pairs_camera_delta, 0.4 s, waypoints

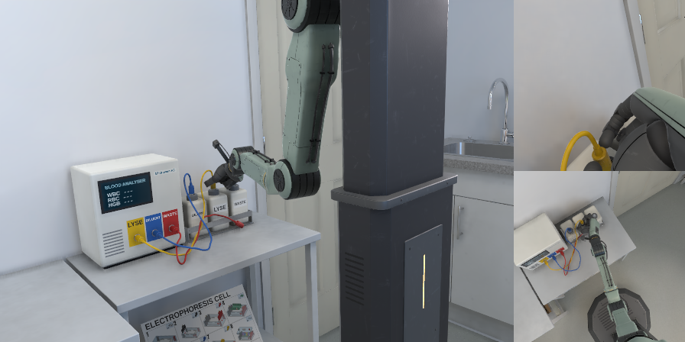R -163 51 1644, -70 57 43, 40 -19 90, 12, tips 28 34 128, 24 77 129, 8 54 75, -14 52 67. Base. Camera 550, -5 -98 -21

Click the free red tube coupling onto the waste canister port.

position x=+60 y=+14 z=-19 rotation rx=-1.6 ry=+6.0 rz=-1.7 grip=+5 thumb thumb_x=-5 thumb_y=-3 thumb_z=+1 index index_x=-1 index_y=+4 index_z=+1 middle middle_x=+0 middle_y=-1 middle_z=+11 ring ring_x=+0 ring_y=-4 ring_z=+10 | base forward=+0 left=+0 turn_left=+0.0
